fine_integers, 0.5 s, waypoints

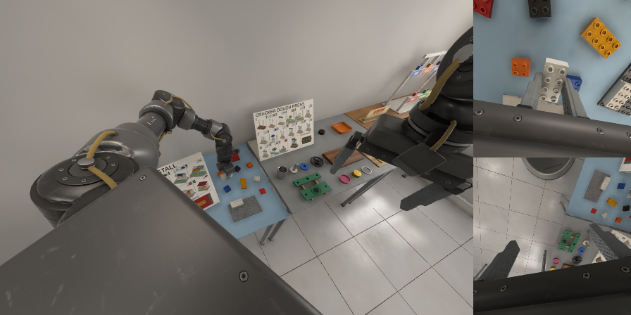R 383 -50 550, 0 0 -100, 0 100 0, 110. L 460 400 72, 1 0 -100, -34 -94 0, 30. Base. Camera 110 48 807, 50 40 -77, 62 -78 0
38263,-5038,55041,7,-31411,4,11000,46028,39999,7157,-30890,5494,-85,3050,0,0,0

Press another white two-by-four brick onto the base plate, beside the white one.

38298,-5016,55031,7,-31410,0,11000,44507,27814,6524,-30529,7479,-50,1650,8,0,-2
